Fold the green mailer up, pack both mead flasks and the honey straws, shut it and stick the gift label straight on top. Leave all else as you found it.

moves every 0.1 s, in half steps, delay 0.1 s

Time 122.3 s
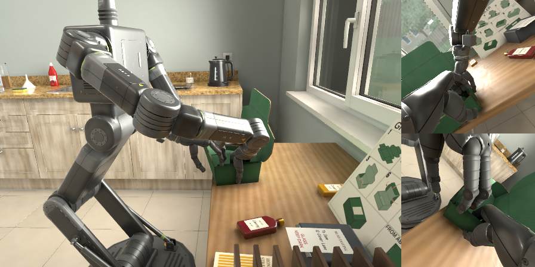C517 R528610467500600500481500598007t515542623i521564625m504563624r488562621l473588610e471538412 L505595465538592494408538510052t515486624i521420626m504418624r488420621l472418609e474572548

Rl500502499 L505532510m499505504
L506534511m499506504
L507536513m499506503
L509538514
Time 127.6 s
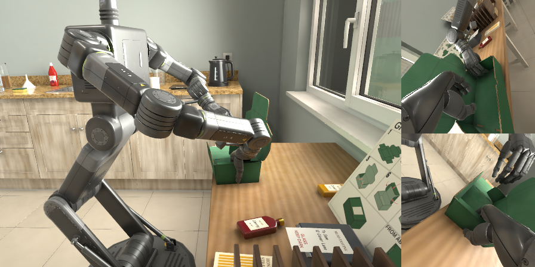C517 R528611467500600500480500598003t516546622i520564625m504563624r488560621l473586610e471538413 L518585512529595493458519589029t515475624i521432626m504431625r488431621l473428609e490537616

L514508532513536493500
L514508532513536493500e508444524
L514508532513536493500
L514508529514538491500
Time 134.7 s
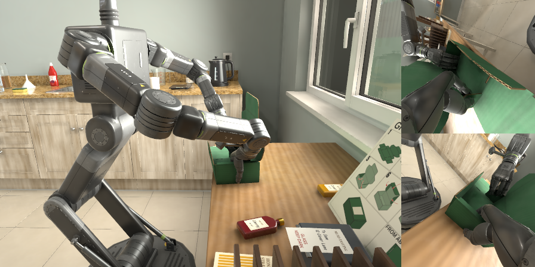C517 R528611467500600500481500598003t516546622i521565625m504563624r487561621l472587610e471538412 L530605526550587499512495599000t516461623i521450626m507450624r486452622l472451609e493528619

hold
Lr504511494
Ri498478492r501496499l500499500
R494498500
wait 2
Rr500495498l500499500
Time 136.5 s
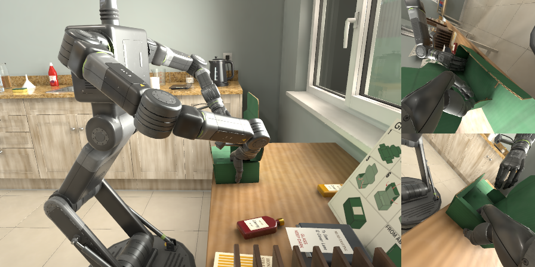C517 R527611468500600500480500598003t516546622i519565625m504563624r487560621l472583610e471538412 L525590525548588499506498600010t516468623i521442626m507444624r487445622l473444609e491523622

Rt504534478l500499500 L475478474482468510500t500517501i500482500m498484501r501483499l499484501
L478488474482468510500i500486500m498485501r501490499l500487500
L479488472480468509500t500506500m499489500r501490499l501490500
L477490472480468509500m499494500
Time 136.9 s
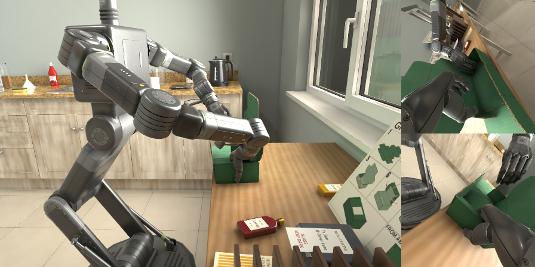C517 R527611468500600500481500598003t516546622i519565625m504563624r487560621l472582610e471538412 L521586520543590497486510599045t515484624i521423626m505426626r487426622l472424610e489528622

L477490472483470509500r500496500
L477490472482468510500
L478490474480468509500e494542478
L478492474480468509500
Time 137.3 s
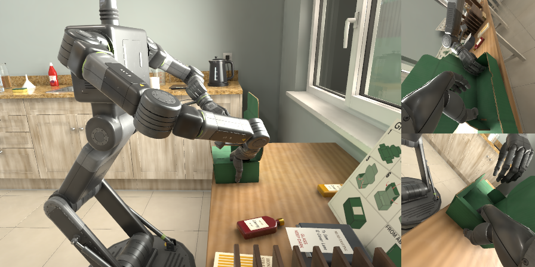C517 R527611468500600500481500598003t516546622i519565625m504563624r487560621l472582610e471538412 L516584514536593493460522589051t515486624i521420626m504420626r487420622l473418610e487540617

L478492474483468509500
R499498499 L478490474482468510500
L477492472480468509500
L475494471482468508500
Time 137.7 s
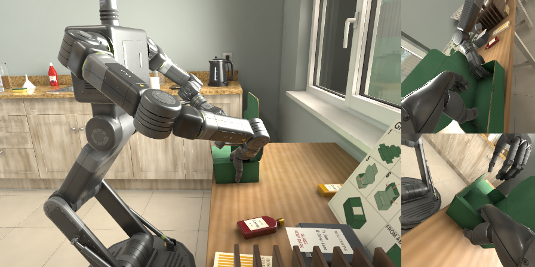C517 R528611467500600500481500598003t516546622i519565625m504563624r487560621l472582610e471538412 L512583508532594488439530574051t515486624i521420626m504420626r487420622l473418610e484550610

L474496467483468506500
L471500461485468505500
L468508456484466502500
L463518443487466496500e459570406
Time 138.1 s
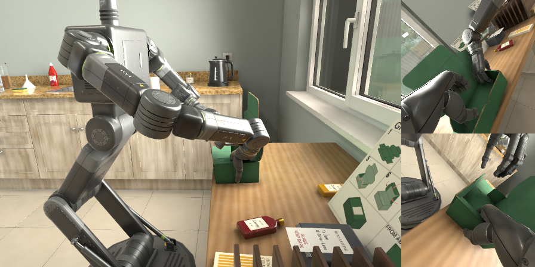C517 R527611467500600500481500598003t516546622i519565625m504563624r487560621l472582610e471538412 L508583502531594484425534556051t515486624i521420626m504420626r487420622l473418610e481560601

L459526433491466492500e452566391
L454530423493464487500e444562378
L451536421494464486500e437550377
L454542423494468486500e439536387
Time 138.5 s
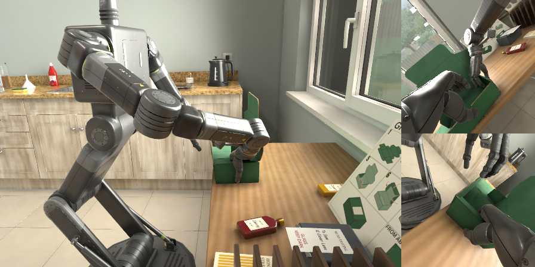C517 R527611467500600500481500598003t516546622i519565625m504563624r487560621l472582610e471538412 L500588488539591486415542533051t515486624i521420626m504420626r487420622l473418610e471574580

L461546430495472487500e444522403
L480552454497482492500
L502552477
L515536495
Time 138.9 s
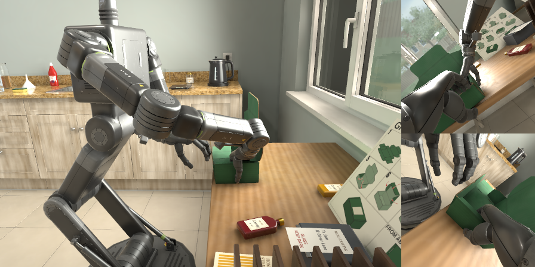C517 R527611467500600500481500598003t516547622i519565625m504563624r487560621l472582610e471538412 L494597474549587492414550514051t515486624i521420626m504420626r487420622l473418610e461579560

L521514501
Rt503533478m501489495l500499500 L523502502
L523502502
L516502504
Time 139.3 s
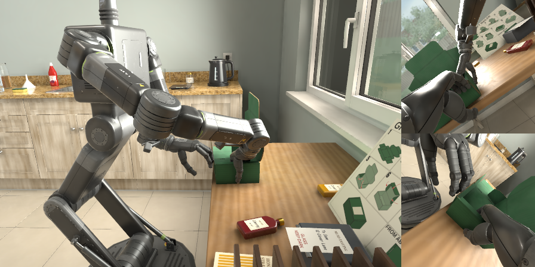C517 R528611467500600500481500598003t515546622i519565625m504563624r487560621l472582610e471538412 L497602473550586492415550514050t515486624i521420626m504422625r487420622l473418610e461579560

Lm500497500
L504502504
hold
Lm500496501
L496496504500502503500
L485488507500508503500
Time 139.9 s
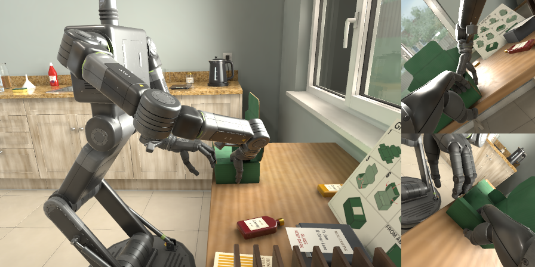C517 R528611467500600500481500598003t515546622i519565625m504563624r487560621l472581610e471538412 L499602473550586492415551514050t515486624i521420626m504422625r487420622l473418610e462579560

L483472503502510507500m500496501e509498508
L496456496503506511500m500499500e515496490
L515450487503502514500m500502500e519492474
L535458481503500517500e523488467
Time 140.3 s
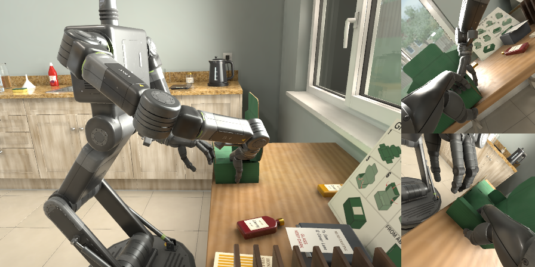C517 R527611467500600500481500598003t515547622i519565625m504563624r487560621l472581610e471538412 L496597473546588490413547518052t515486624i521420626m504418626r487420622l473418610e463578561

L542476479503500517500
L539494482503500514500
L527504489502500510500
hold
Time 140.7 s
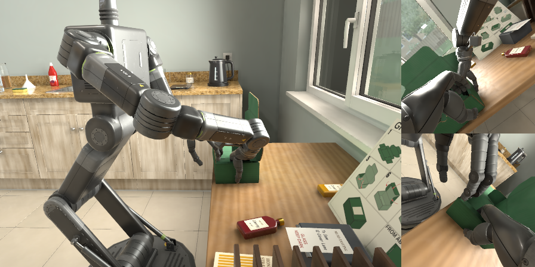C517 R527611467500600500481500598003t515547622i519565625m504563624r487560621l472581610e471538412 L504592469535593492409536519051t515486624i521420626m504420626r487420622l473418610e467576555

hold
hold
hold
hold
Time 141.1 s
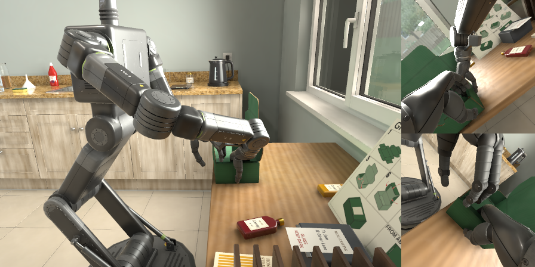C517 R527611467500600500481500598003t515547622i519565625m504563624r487560621l472581610e471538412 L505593469533594493408534519051t515486624i521420626m504420626r487420622l473418610e468576554

L500498506
hold
hold
hold
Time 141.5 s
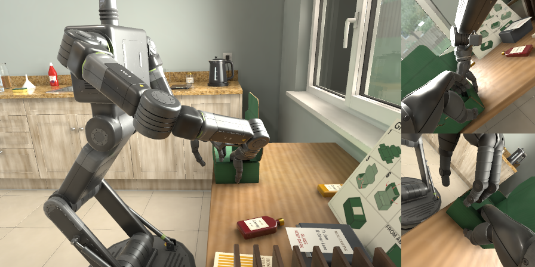C517 R527611467500600500481500598003t515547622i519565625m504563624r487560621l472581610e471538412 L505593469533594492408534519051t515486624i521420626m504420626r487420622l473418610e468576555

Rt501529483i501480493m500490496r501497499 L499506504
Rt500525485i501482494m500491496r500498499 L497512506500502500500
Rt500523488i501484495m501492497 L499514507
Rt499522488i500485495r500498500 L499510504
R499500501t499521489i500486495m501493497r500499500 L499512504
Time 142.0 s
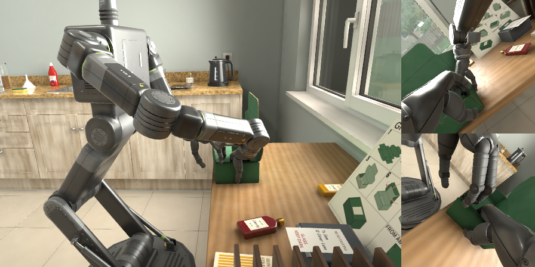C517 R527611467500600500481500598003t515546622i520565626m504563624r487560621l472581610e471538412 L505595470533594492408534520051t515486624i521420626m504420625r487420622l473418610e467576556

R499500501t499520490i500487496 L500516506
Rt499519490r500498499 L500518506
R499502501 L502522507
L502526507
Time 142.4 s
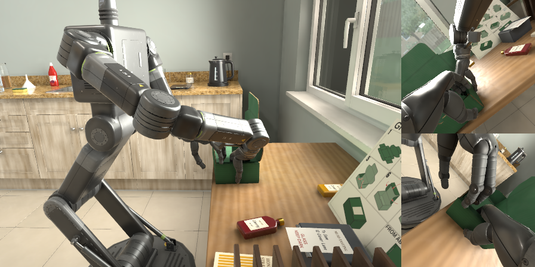C517 R527611467500600500481500598004t515546622i521566625m504563624r487560621l472581610e471538412 L505595470535593491409536520052t515486624i521420626m504419624r487420622l473418610e467576557

Ri500488497m500494498 L503530508
Rt499519491r501499500 Lm499503502
hold
Lm499504503
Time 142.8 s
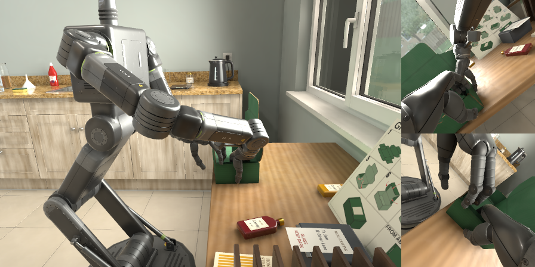C517 R527611467501600500481500598004t515546622i521566626m504563624r487560621l472581610e471538412 L505596470537593491410538520052t515486624i521420626m504418623r487420622l473418610e467577557

Lm499504504
Lm499505504
hold
hold
